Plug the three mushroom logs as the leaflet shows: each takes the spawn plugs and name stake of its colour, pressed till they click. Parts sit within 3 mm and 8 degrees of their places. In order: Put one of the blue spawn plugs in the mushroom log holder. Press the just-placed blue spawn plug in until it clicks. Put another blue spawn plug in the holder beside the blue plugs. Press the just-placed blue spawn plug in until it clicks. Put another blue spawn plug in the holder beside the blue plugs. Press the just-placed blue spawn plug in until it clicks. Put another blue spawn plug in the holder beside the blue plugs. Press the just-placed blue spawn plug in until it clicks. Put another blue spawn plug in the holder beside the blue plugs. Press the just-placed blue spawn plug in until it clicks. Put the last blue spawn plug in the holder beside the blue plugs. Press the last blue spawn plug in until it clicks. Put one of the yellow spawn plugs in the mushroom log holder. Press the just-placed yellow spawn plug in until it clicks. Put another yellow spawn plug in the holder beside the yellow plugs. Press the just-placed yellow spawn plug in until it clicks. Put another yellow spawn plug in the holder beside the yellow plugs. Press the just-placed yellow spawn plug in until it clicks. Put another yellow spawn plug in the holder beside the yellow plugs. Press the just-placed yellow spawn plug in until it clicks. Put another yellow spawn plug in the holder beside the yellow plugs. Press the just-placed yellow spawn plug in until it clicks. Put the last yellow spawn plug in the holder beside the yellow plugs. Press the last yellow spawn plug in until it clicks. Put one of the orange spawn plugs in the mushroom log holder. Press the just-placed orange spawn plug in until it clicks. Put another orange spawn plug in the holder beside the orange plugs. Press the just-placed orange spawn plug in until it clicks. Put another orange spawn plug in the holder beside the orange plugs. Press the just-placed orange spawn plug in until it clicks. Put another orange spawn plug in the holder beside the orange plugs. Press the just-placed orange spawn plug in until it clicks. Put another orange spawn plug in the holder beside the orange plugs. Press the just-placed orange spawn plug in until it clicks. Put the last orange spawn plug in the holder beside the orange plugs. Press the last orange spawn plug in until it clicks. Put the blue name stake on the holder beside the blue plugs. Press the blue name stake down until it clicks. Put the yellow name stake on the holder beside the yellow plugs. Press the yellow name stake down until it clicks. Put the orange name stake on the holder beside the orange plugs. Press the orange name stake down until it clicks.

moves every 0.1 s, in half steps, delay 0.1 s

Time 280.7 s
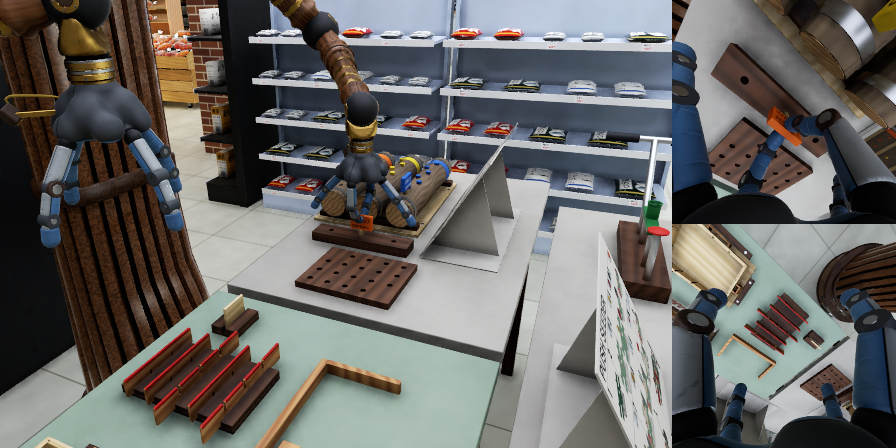C524 R416572425500600500548500587195t500390679i609500679m500609679r391500679e312509424 L511637559500600500546500589006t500515675i637500665m500489674r363500665e485528653

Li492500505r508500505
Li492500505r508500505
Li492500505r508500505
Li492500505r508500505
L500496502t500487492i491500504r509500505
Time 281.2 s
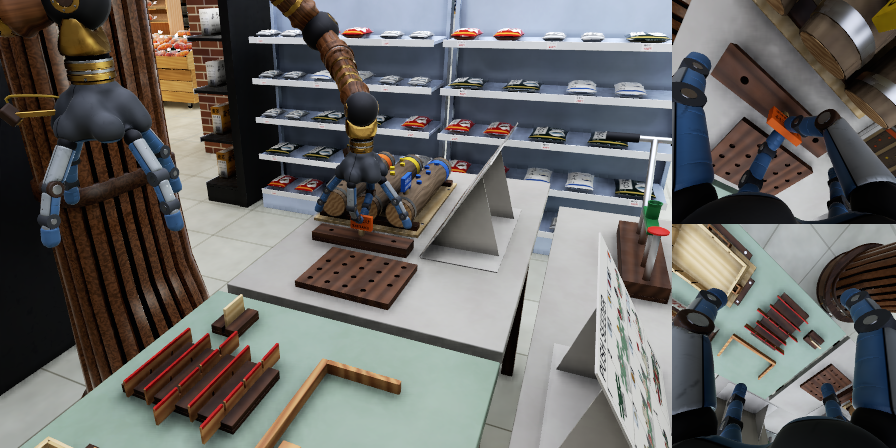C524 R416572425500600500548500587195t500390679i609500679m500609679r391500679e312509424 L511637559500600500546500589006t500514675i626500672m500489674r374500672e485528653

L500484502
L499468504i494500502
L496452513500502500500
L495446521500506500500i498500501r502500501e515470528
L493450530500518500500
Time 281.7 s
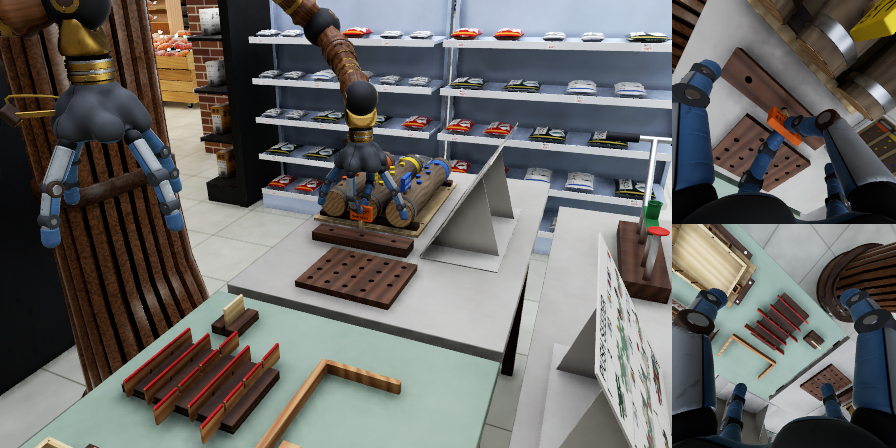C524 R416572425500600500548500588195t500390679i609500679m500609679r391500679e312509424 L511629561500600500547500588006t500514675i616500676m500489674r382500676e486526656

L491460536500528500500
L489470536500534502500
L491474534500536502500
L493476532500536502500
L493476532500536500500
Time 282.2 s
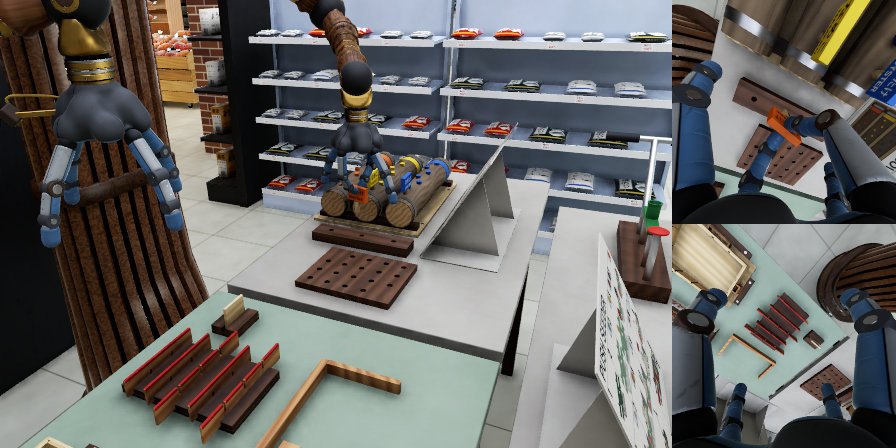C524 R416572425500600500548500587195t500390679i609500679m500609679r391500679e312509424 L509619569500600500570500572006t500514675i615500677m500489674r383500677e490515665

L491476534500536500500
L491476536500536502500
L489478536500536502500
L491478534500536500500
L491480534500536500500
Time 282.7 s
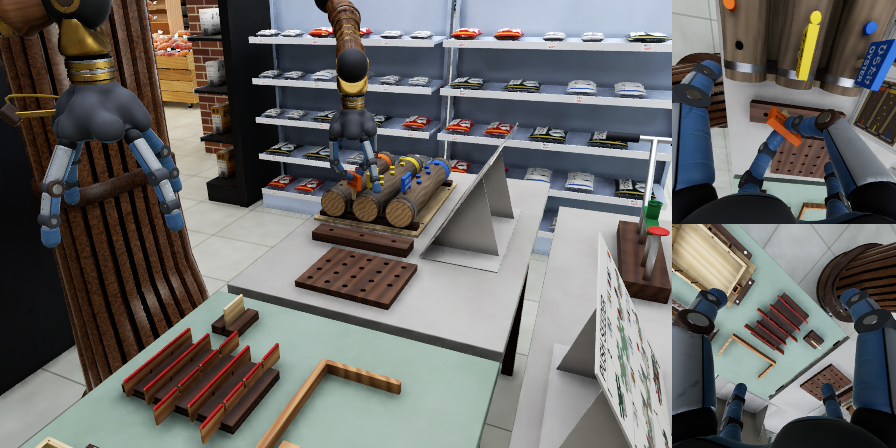C524 R416572425500600500548500587195t500390679i609500679m500609679r391500679e312509424 L506613579501600500592499540006t500514675i615500677m500489674r383500677e494501674

L491480534500536502500
L489482536500536502500
L491482536500536500500
L490482538500536500500
L490484538500536500500
